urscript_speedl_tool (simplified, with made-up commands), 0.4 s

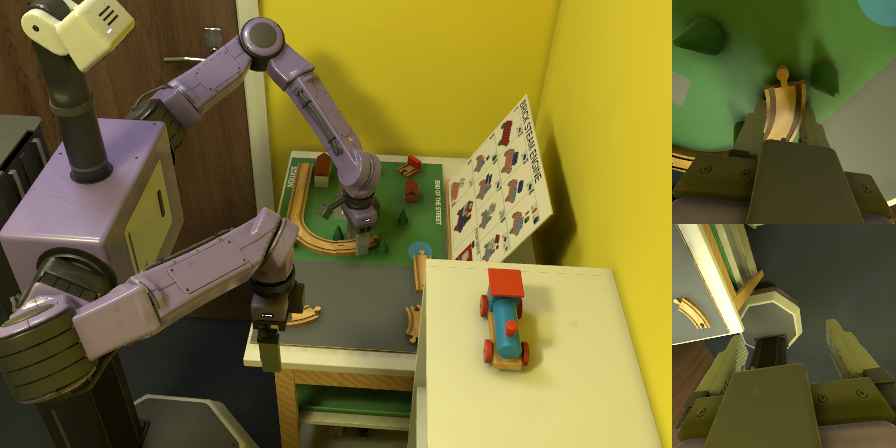R -99 890 756, 0 100 0, -11 0 -99, 94. L 42 1120 1232, 0 100 0, 34 0 -94, 40. Base. Camera 1882, 0 65 76, 100 1 0

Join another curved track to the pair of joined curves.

right: speedl(in_tool([0.000, 0.000, 0.000, 0.00, 0.00, 0.00]), a=5)
right: rq_move(0)
left: speedl(in_tool([-0.001, 0.001, 0.001, 0.00, 0.00, 0.00]), a=5)
left: rq_move(180)
set_base([0.000, 0.000, 0.000])
